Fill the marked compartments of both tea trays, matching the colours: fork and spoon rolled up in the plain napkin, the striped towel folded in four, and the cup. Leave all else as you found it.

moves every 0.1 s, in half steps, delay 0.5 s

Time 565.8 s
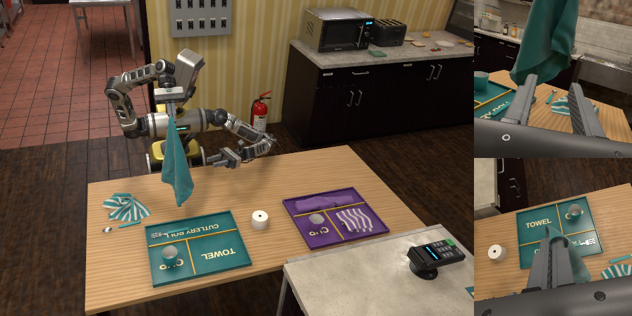C536 R446683549516569429402500478002e380681614 L479748575422485440439500579037e553780669

R498500497500512500500 L497500499499496498500
R499500498500506500500
R500500500
hold
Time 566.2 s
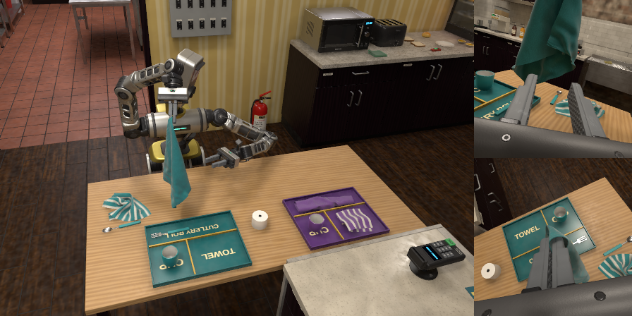C536 R446683547500569428400499500002e390681615 L478749575425486435435499576037e554777670

hold
hold
hold
hold
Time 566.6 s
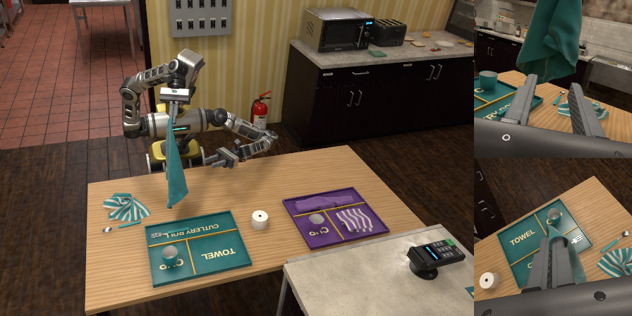C536 R445683547495569428400499506002e393682615 L477749575426486434433500575037e554776670

hold
hold
hold
hold
hold
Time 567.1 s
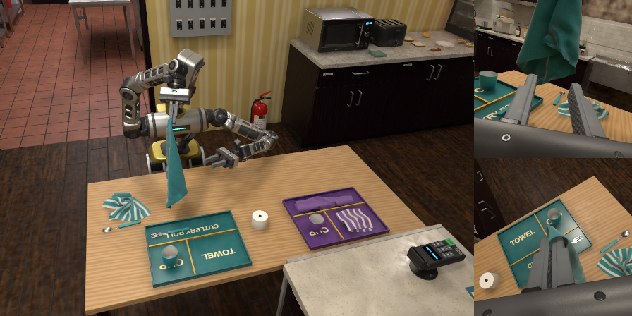C536 R445683547495569428400499506002e393682615 L477749575426486434434500575037e554776670

hold
hold
hold
hold
